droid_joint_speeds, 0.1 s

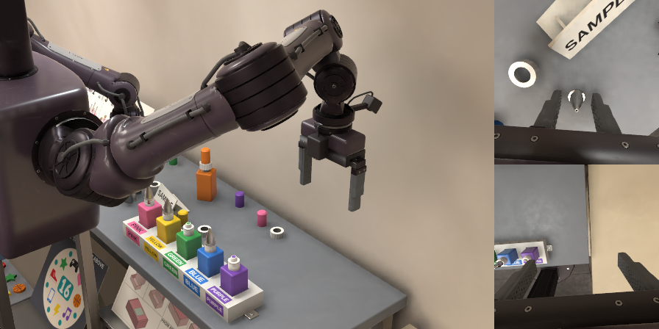R joints 146 50 -138 103 -82 32 131, 465 -320 308, 0 0 -100, 0 -100 0, 110. L joints 94 62 -123 99 -60 -3 -111, 439 344 17, 0 0 -100, -84 -55 0, 40. Torso joints 803. Base. Camera -328 -1072 920, 56 69 -46, 78 -63 0

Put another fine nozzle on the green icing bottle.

[-0.01, -0.01, 0.00, -0.01, 0.00, 0.00, 0.00, 0.00, -0.01, 0.00, 0.00, -0.01, 0.01, 0.00, -0.02, 0.86, 0.000, 0.000, 0.000, 0.00]
